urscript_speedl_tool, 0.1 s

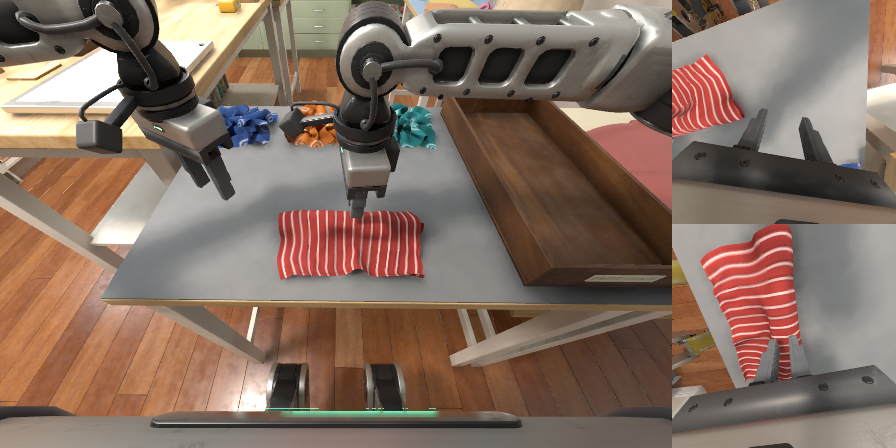R 32 287 257, 0 100 0, -8 0 100, 15. L -189 257 273, 0 100 0, -87 0 50, 45. Base. Head 0 53. Camera 352, 0 80 61, 100 0 0

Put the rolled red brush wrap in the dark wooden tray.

speedl(in_tool([0.000, 0.000, 0.000, 0.00, 0.00, 0.00]), a=5) # right
rq_move(227) # right
speedl(in_tool([0.000, 0.000, 0.000, 0.00, 0.00, 0.00]), a=5) # left
rq_move(151) # left
set_base([0.000, 0.000, 0.00])
set_head([0.00, 0.00])
